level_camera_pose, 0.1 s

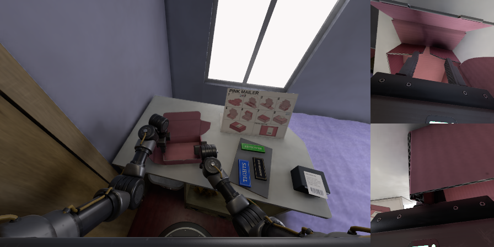R 99 751 465, -4 78 62, -100 0 -6, 10. L -125 704 448, 0 100 3, 0 -3 100, 58. Base. Head 0 49. Camera 781, 0 75 66, 100 0 0
R525688366496578562400500494010 L469676362500600503500497600058 B500500500 E500500

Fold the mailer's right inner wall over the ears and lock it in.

R525694367497579561400500495008 L468680361500600500500500600060 E501500
